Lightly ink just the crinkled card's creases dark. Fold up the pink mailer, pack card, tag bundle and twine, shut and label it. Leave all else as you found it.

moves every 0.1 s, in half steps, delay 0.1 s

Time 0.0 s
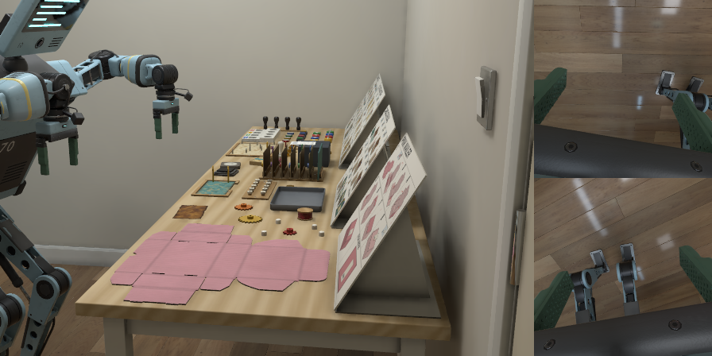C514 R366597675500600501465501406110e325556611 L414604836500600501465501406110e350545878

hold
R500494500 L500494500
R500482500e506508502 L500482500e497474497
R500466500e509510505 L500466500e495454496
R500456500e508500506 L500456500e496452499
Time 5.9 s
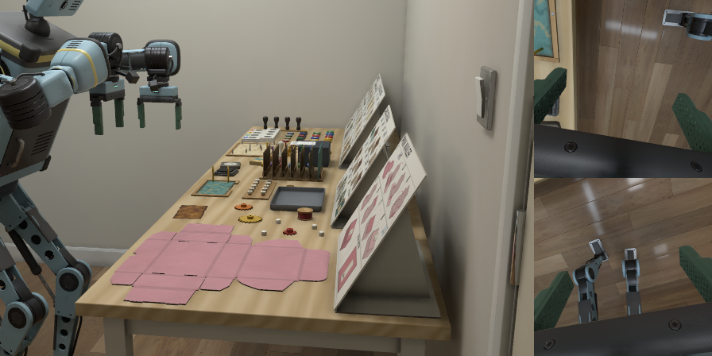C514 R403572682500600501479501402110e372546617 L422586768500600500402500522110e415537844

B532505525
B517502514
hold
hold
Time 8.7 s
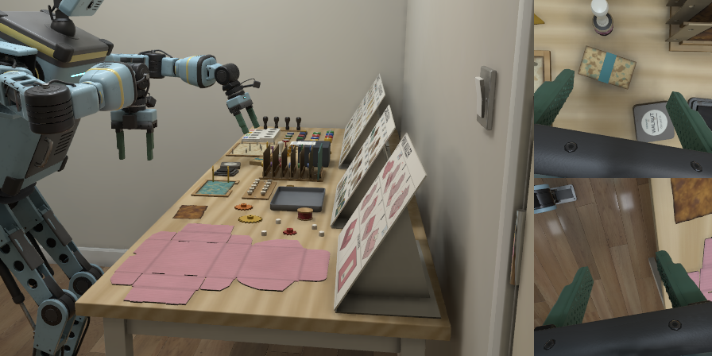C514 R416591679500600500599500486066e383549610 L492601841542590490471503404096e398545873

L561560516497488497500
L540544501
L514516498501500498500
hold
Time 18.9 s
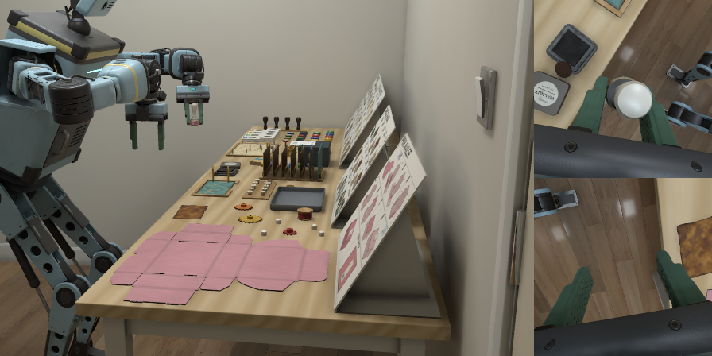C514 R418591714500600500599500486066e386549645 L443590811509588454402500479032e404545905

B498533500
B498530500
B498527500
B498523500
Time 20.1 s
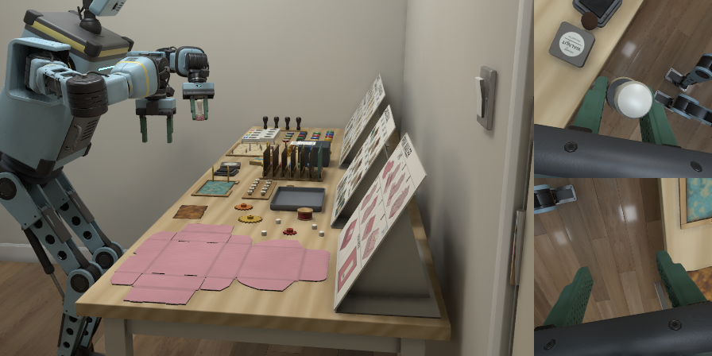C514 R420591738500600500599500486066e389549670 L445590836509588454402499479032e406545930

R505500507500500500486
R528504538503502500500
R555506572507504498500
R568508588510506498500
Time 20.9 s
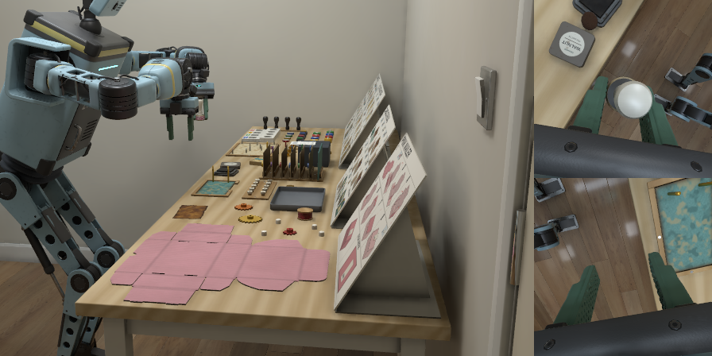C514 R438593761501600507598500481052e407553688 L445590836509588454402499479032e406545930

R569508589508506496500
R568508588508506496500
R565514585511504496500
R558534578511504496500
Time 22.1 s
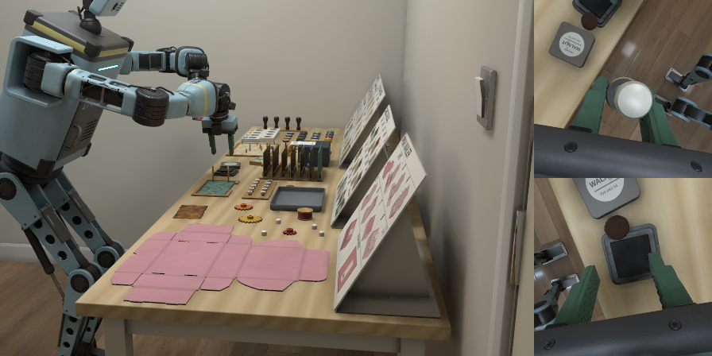C514 R466613800506597525597500475052e419563723 L445590836509588454402499479032e406545930

R505522517513500497494
R507544536526500493500
R507554542529500493500
R507546539529500493500
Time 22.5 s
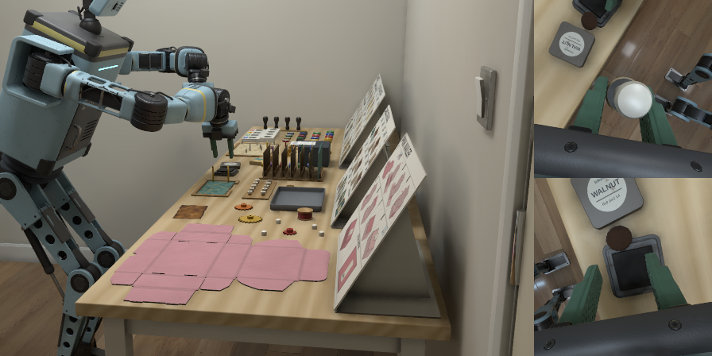C514 R467619805509593536597500475046e417571723 L445590836509588454402499479032e406545930

R506528525518500494500
R502510507507500498500
hold
R500500500
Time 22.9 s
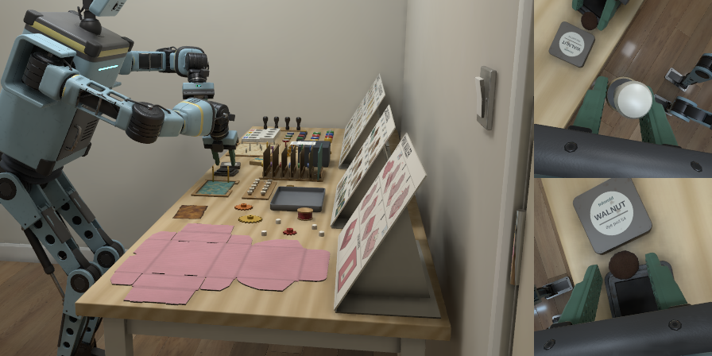C514 R469624809512588546597500475046e415575723 L445590836509588454402499479032e406545930

hold
R500504503
R501508506
R502508507
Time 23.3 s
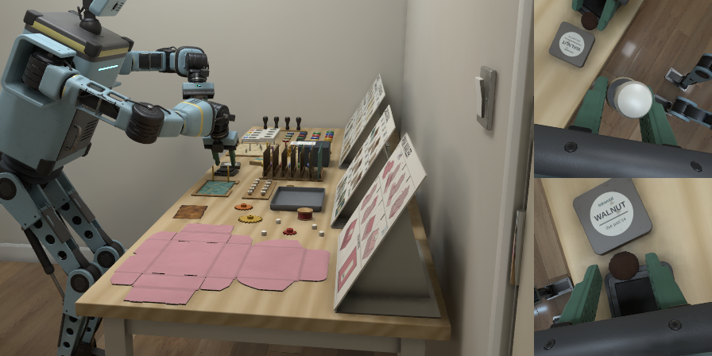C514 R469625810512588546597500475046e415575724 L445590836509588454402499479032e406545930

R502508507
R503510505
R502510504498500499500
R502508504
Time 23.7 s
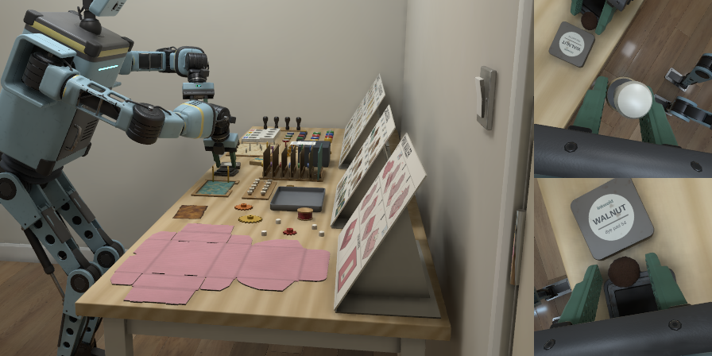C514 R469626811512588546597500475046e415576725 L445590836509588454402499479032e406545930

R502506504
R502508504
R501508506
R499508504
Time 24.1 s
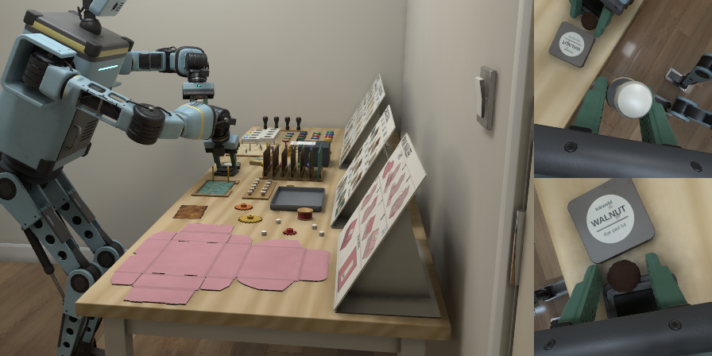C514 R469628812512588545597500475046e415576727 L445590836509588454402499479032e406545930

R500506503
R500500500
hold
R501500498
hold
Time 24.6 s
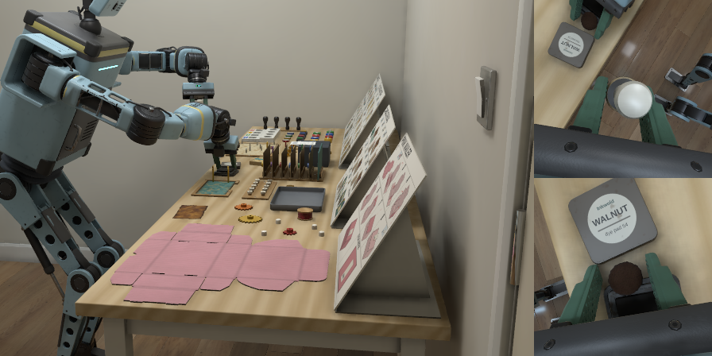C514 R469629812512588545597500475046e415577727 L445590836509588454402499479032e406545930

hold
hold
R500500500500500500494
R500498500500500500482
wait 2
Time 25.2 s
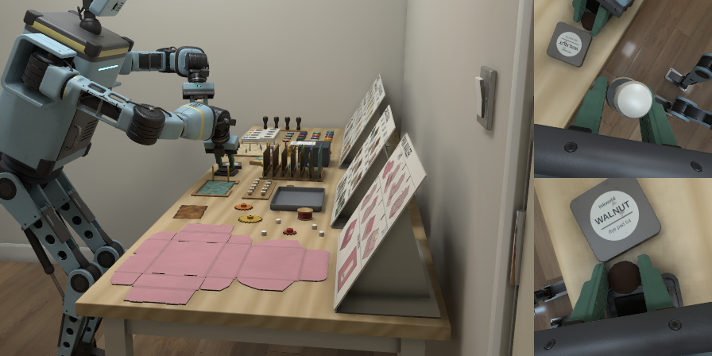C514 R469628812512588545597500475031e415576727 L445590836509588454402499479032e406545930

hold
hold
hold
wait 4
R500486500
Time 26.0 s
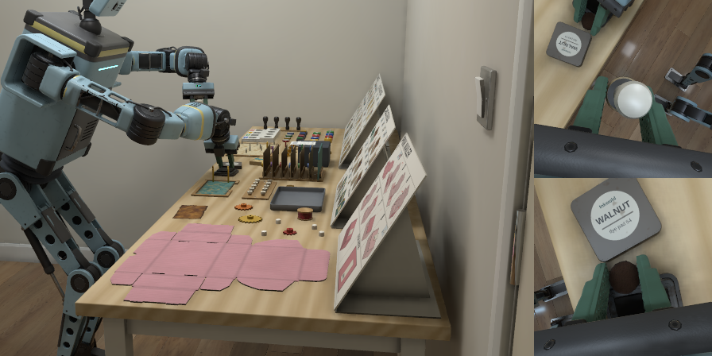C514 R469628812512588545597500475029e415576727 L445590836509588454402499479032e406545930

R500468497
R496448492
R491438485
R487430482
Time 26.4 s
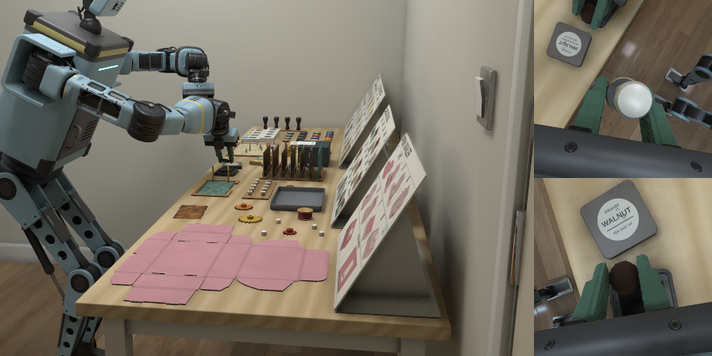C514 R469620811512588545597499475029e416574725 L445590836509588454402499479032e406545930

R486430479
R490456487
hold
R500500500
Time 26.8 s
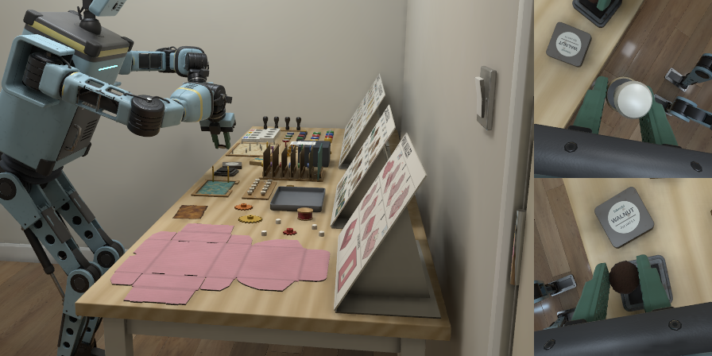C514 R466608807512588545597499475029e416569720 L445590836509588454402499479032e406545930

hold
R499498492497496500500
R494494454478480498500
R489486412460460496500e510446472
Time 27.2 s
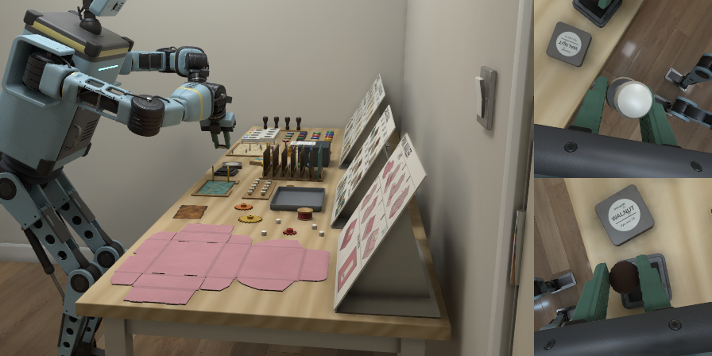C514 R466608805511590543598499478029e417569719 L445590836509588454402499479032e406545930

R488482390451452494500
R486482386448450494500
R485480388448450494500
R488480388448450494500
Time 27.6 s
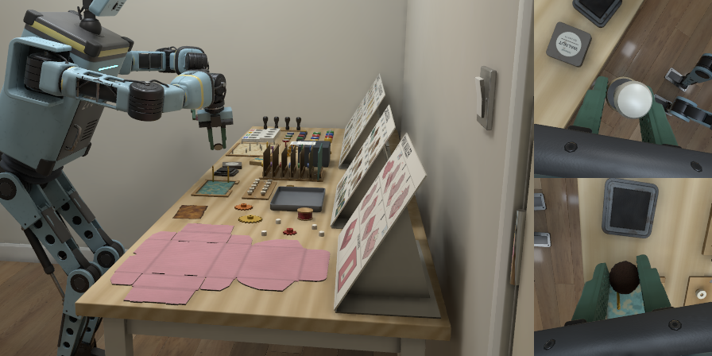C514 R463605782506599512599492515029e418557713 L445590836509588454402499479032e406545930

R488486388448450494500
R489492389449450493500e488456457
R492500391454452478500
R495508398462454464500
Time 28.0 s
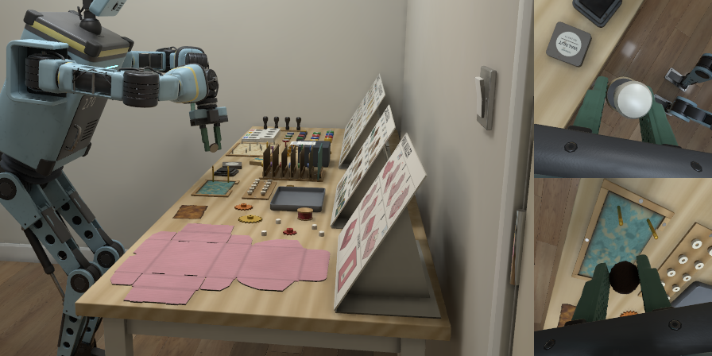C514 R461602758516596479585498552029e417548704 L445590836509588454402499479032e406545930

R494516403467454458500
R491522406468454457500
R490524410468454457500
R491524413468454457500
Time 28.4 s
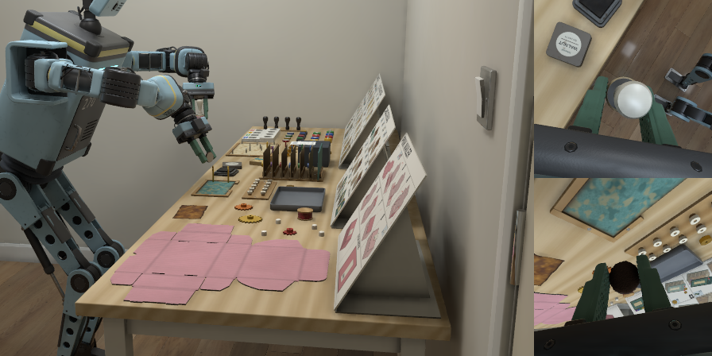C514 R459607734558575468556491582029e403547682 L445590836509588454402499479032e406545930

R490522417470456458500e424506429
R489522424473458460500e424504439
R490528443478466470500e434518455
R492542462483476479500e445540469
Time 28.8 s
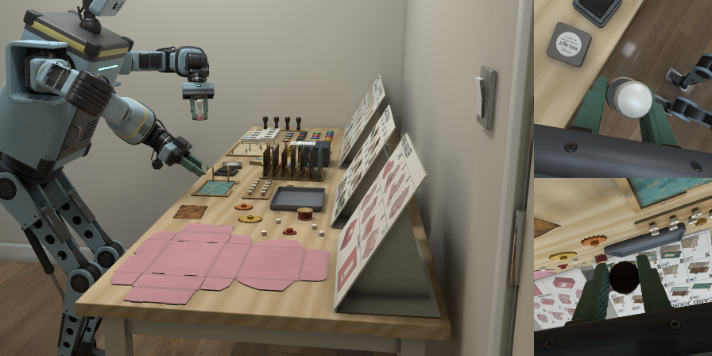C514 R457612719583551476530497595029e390547671 L445590836509588454402500479032e406545930

R496554479490488487500e464556487
R498560490
R500544497
R502516501
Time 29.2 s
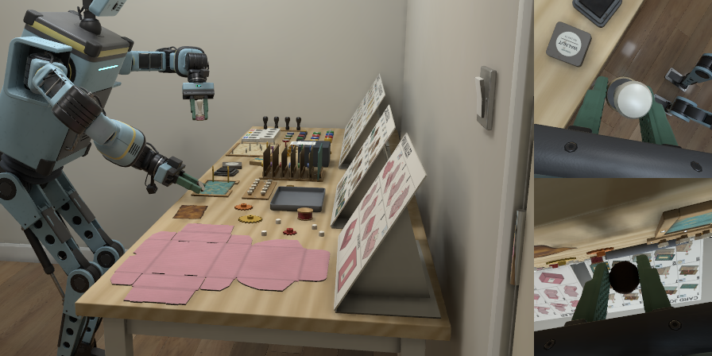C514 R456624715588543479522500597029e383558668 L445590836509588454402499479032e406545930

hold
R500500500
hold
R500502500
R500504500500498500500
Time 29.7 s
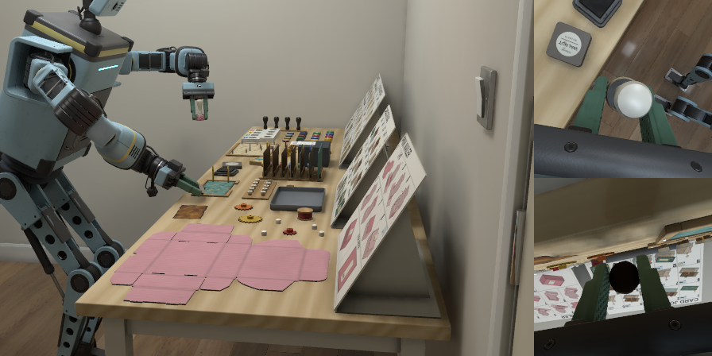C514 R456624715588543479523500597029e383559668 L445590836509588454402499479032e406545930

R500508500
R501508498
R502508501501500498500
R500508500
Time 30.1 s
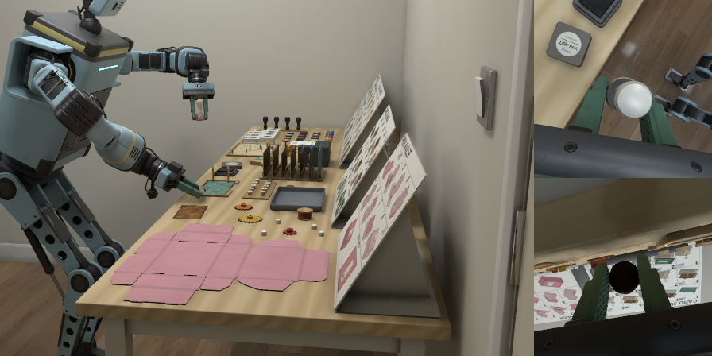C514 R457626715588542480522500598029e383559668 L445590836509588454402499479032e406545930

R500508500
R500508500
R500508500
R500508500
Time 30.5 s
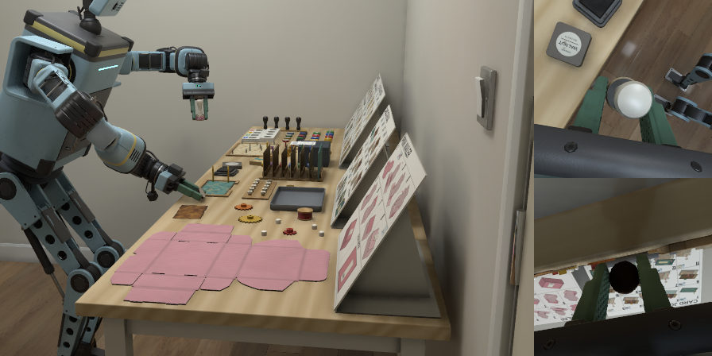C514 R457628715589542480522500598029e383560668 L445590836509588454402499479032e406545930

R500506500
hold
R500500500
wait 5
R500500500500500500515
hold
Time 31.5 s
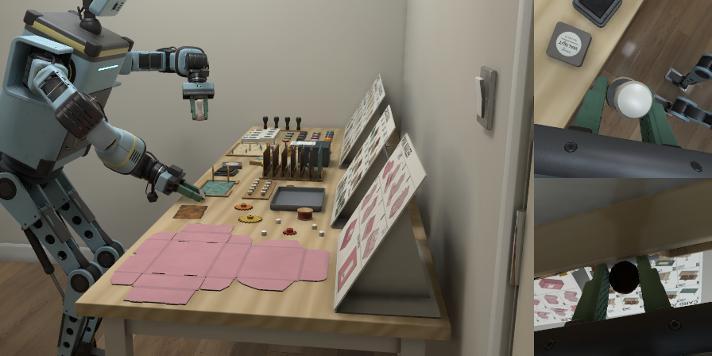C514 R457628715589542480522500598029e383561669 L445590836509588454402499479032e406545930

hold
hold
R500498500
hold
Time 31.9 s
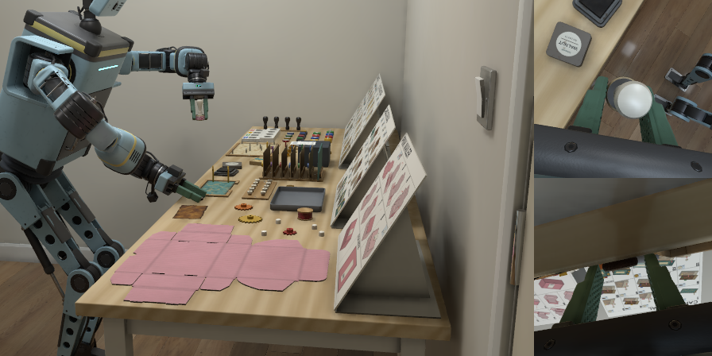C514 R457628715589542480522500598044e383561669 L445590836509588454402499479032e406545930

hold
hold
R500490500
R500468500
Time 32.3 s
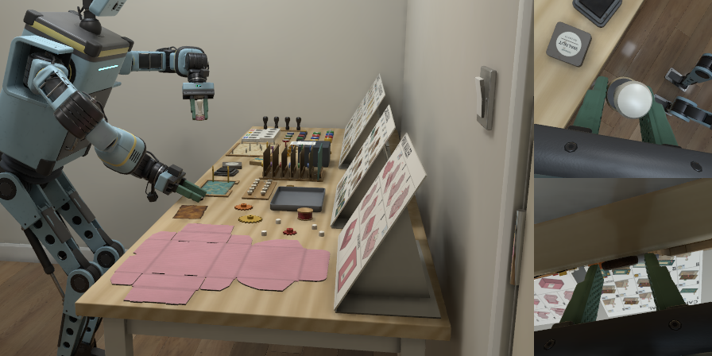C514 R457628715589542480522500598044e383561668 L445590836509588454402499479032e406545930

R501452498
R501450498
R500462500
R500482500
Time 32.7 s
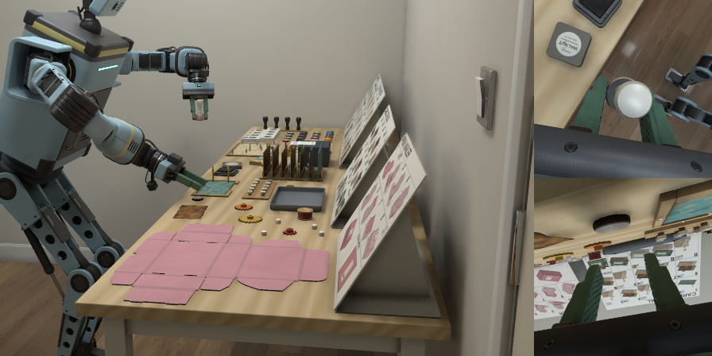C514 R457618715589542481522500598044e381557666 L445590836509588454402499479032e406545930

hold
hold
R501474496506512518500
R498448493512526536500
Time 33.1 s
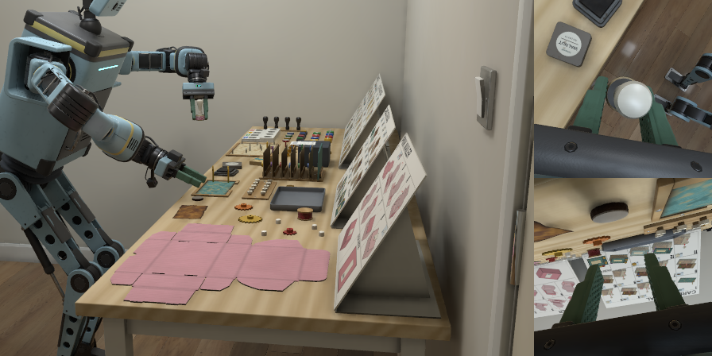C514 R457617715587544480523500597044e380555665 L445590836509588454402499479032e406545930

R493438497517530542500
R482444503518532545500
R472446509519536543500
R466456516524540534500
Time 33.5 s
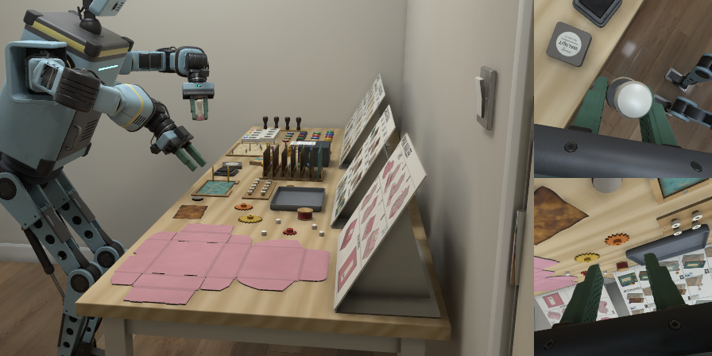C514 R454604715564571470544498590044e384545666 L445590836509588454402499479032e406545930

R462468521528546523500
R456478526530550517500
R452484531529552515500
R448488535529552515500
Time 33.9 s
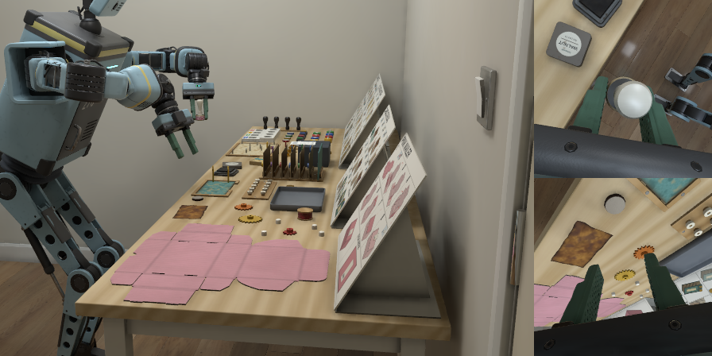C514 R445597720540587470573491568044e388540669 L445590836509588454402499479032e406545930

R447488537529552515500e514494511
R447488537529550515500e508492506
R449486538529550515500
R449486538529550515500
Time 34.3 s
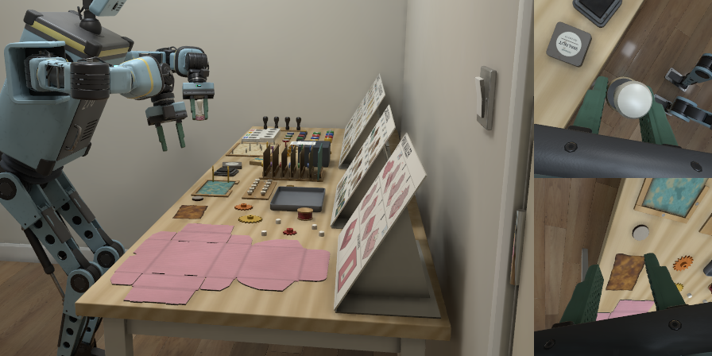C514 R432594729517597480595490529044e391539671 L445590836509588454402499479032e406545930

R450486540530550514500
R450486540530550514500
R453486536527546514500
R471490523517530511500
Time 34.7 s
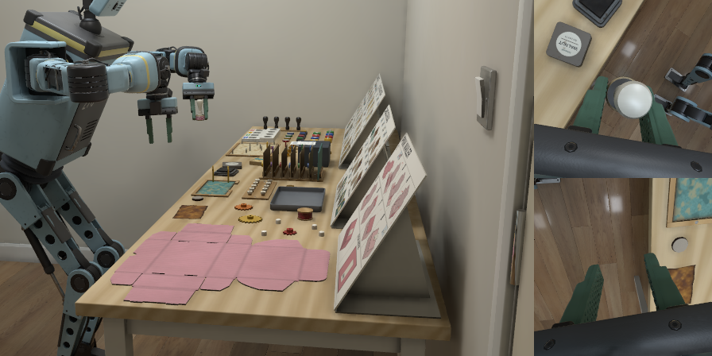C514 R422591737503600495600496495044e390540670 L445590836509588454402499479032e406545930

hold
hold
hold
hold
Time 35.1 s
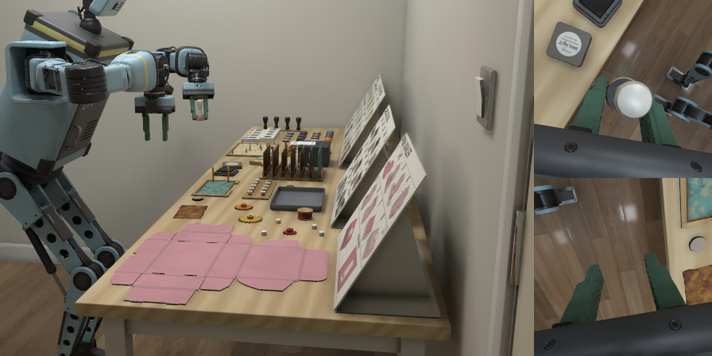C514 R420590739500600500599500486044e389541669 L445590836509588454402499479032e406545930

B500498500
B501494500
B502489500
B503484500
B504480500
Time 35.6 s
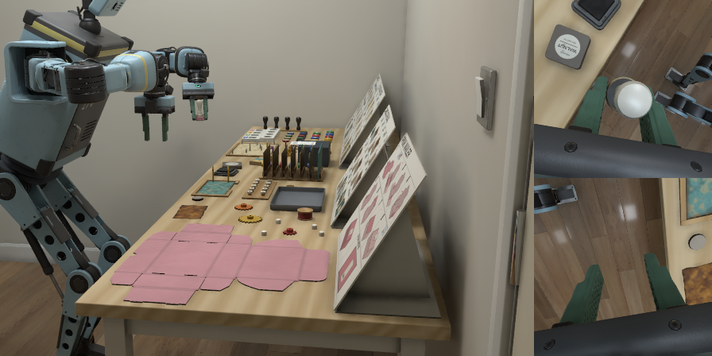C514 R420590737500600500599500486044e389541667 L445590834509588454402499479032e406545927

B505476500
B505473500
B506470500
B506468500
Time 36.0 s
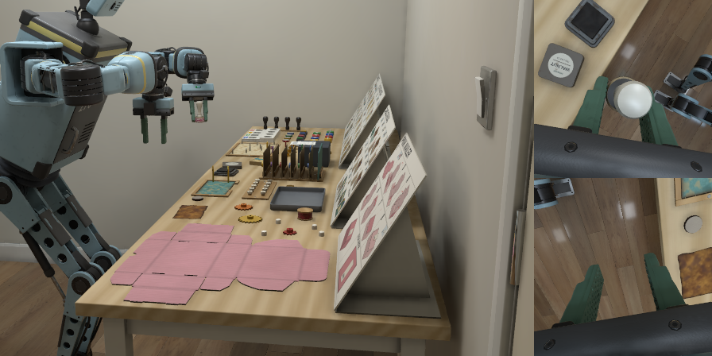C514 R420590726500600500599500486044e389541656 L445590823509588454402499479032e406545917

B507466500
B507464500
B507463500
B507462500
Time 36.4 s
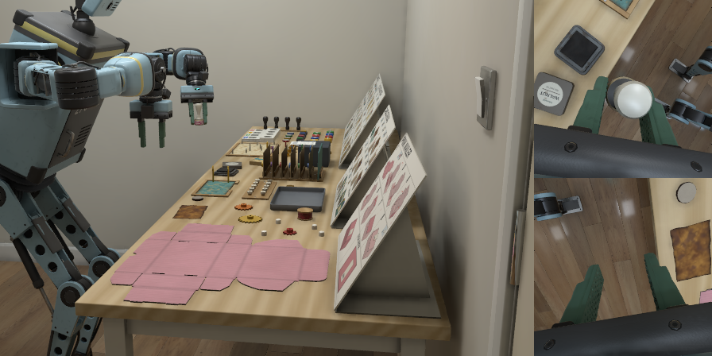C514 R421590709500600500599500486044e390541637 L446590806509588454402499479032e408545898

B507463500
B507464500
B507465500
B506467500
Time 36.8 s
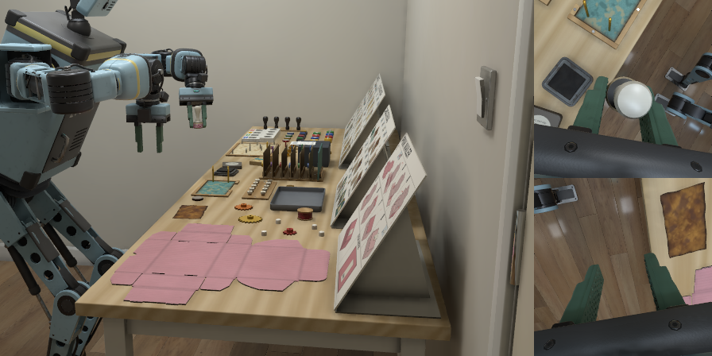C514 R422590694500600500599500486044e391541625 L447590791509588454402499479032e408545885

B506470500
B505472500
R500500503 B505475500
B504479500
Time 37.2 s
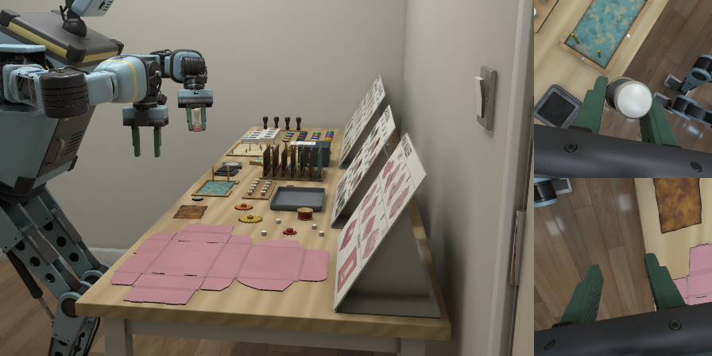C514 R423590680500600500599500486044e392541611 L448590778509588454402499479032e409545872

B503484500
B502488500
B502492500
hold
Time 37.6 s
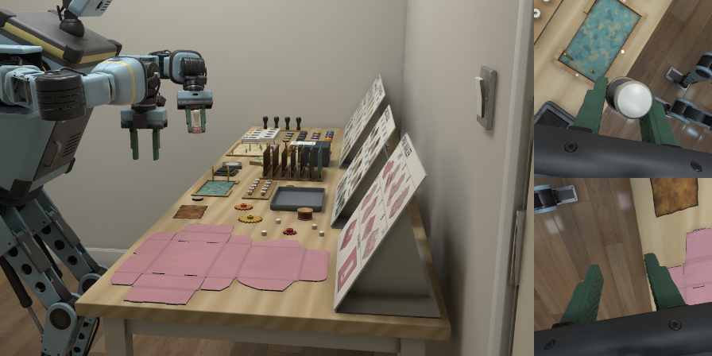C514 R423590673500600500599500486044e392541603 L448590770509588454402499479032e409545864

hold
hold
hold
hold
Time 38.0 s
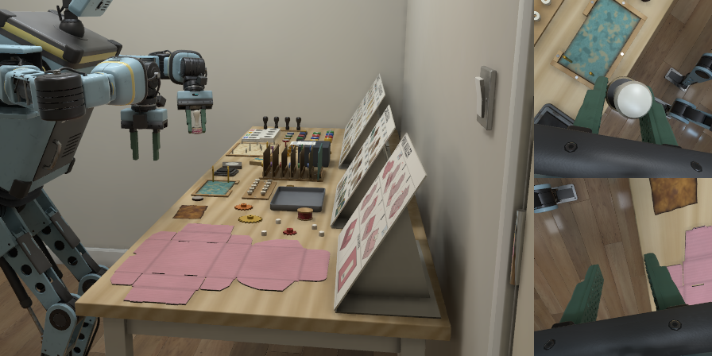C514 R423590672500600500599500486044e392541602 L448590769509588454402499479032e409545863

hold
hold
hold
L504506454500510500500
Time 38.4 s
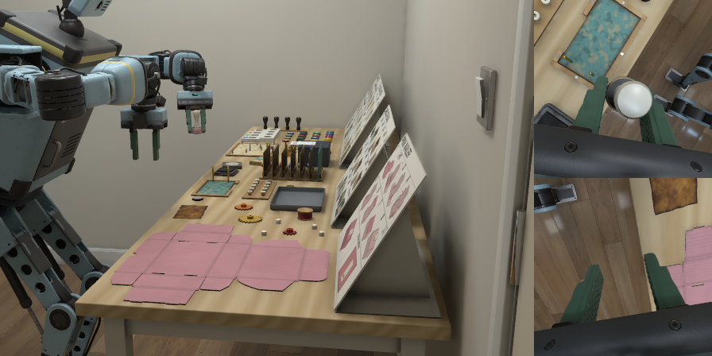C514 R423590672500600500599500486044e392541602 L448590769509588454402499479032e409545863

L507512405500518500500
L510516385500522500500
L511516388501522498500e580512407
L508514388500522497500e571508403
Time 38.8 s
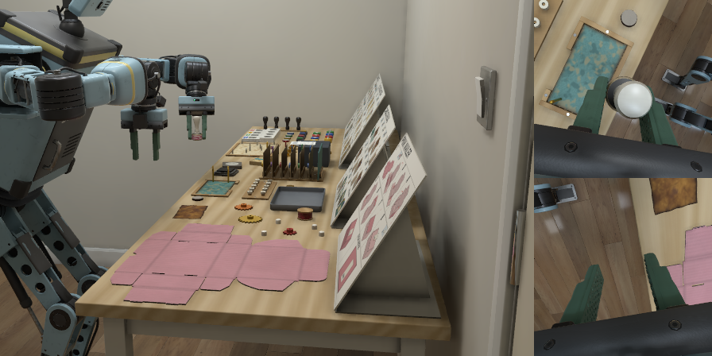C514 R423590672500600500599500486044e392541602 L450593747502589453400499494032e427549845

L508512388498520499500e561510398
L508516391500520500500e553514396
L509520397500520500500e542514400
L507540418498516499500
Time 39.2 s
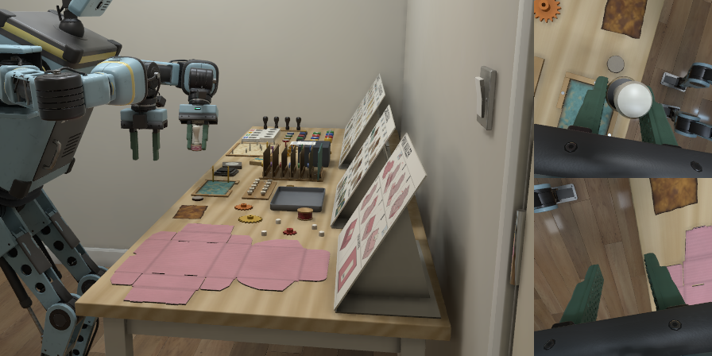C514 R423590672499600500599500486044e392541602 L452596726495589454400499508032e437550828

L504564447498510499500
L503590477498506499500
L502598494
L500566500
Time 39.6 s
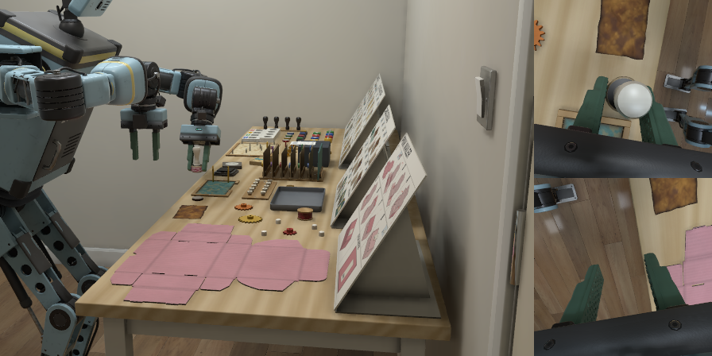C514 R423590672500600500599500486044e392541602 L453614716492588454401500516032e439561815

hold
hold
hold
L498526509e497504507
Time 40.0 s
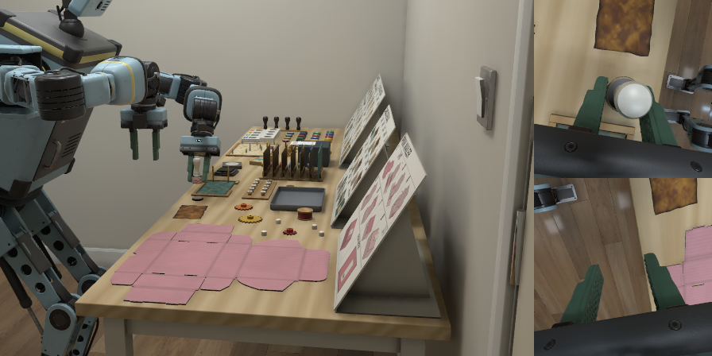C514 R423590672500600500599500486044e392541602 L453617716493588453401500516032e439563815

L497548516500498500500
L497550513
L499538504
L500520500
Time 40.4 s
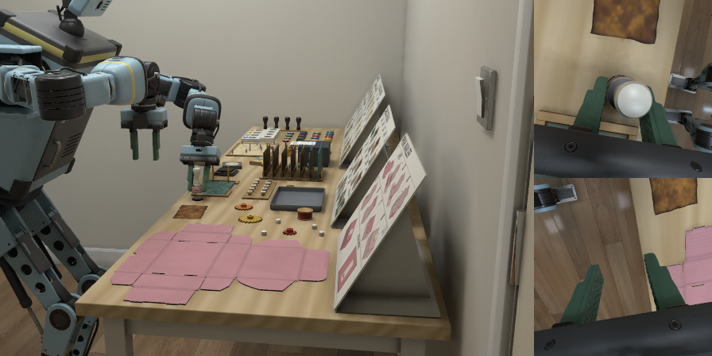C514 R423590672500600500599500486044e392541602 L453626718493588453401500515032e438565817

hold
L500500500
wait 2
L498504499
L498506499
L500508500
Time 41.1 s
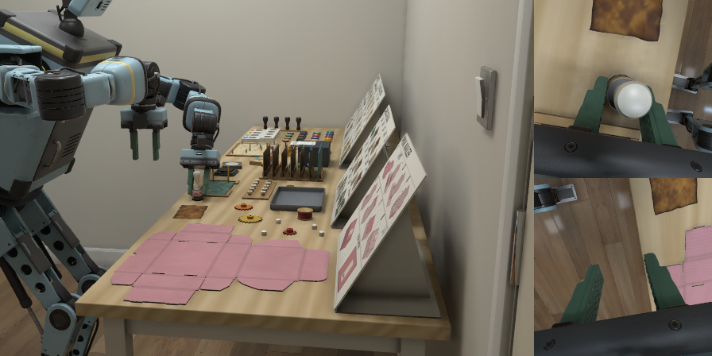C514 R423590672500600500599500486044e392541602 L452628718493588454401500515032e437567816

L500506500
L500506500
L498510499
L498512499502502501500
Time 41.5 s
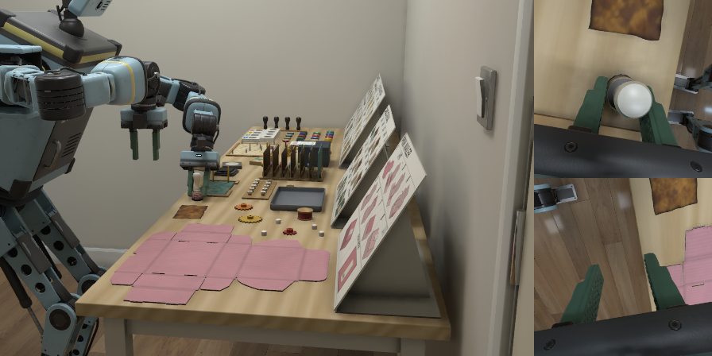C514 R423590672500600500599500486044e392541602 L453629718493588453401500515032e437568816

L500500500500500500500
hold
L500500500500500500500
hold
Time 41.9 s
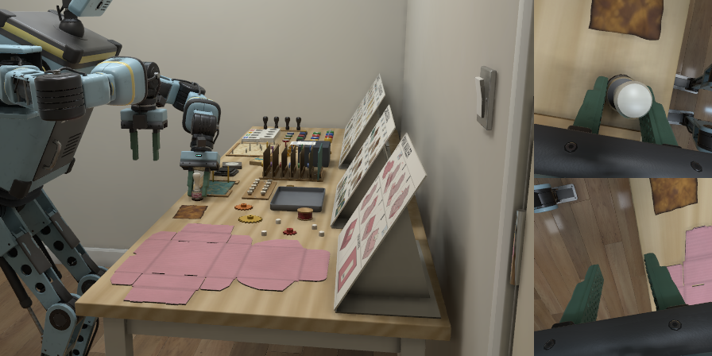C514 R423590672500600500599500486044e392541602 L452629718493588453401500515032e437568816

hold
hold
L500504500502500501500
L500506500
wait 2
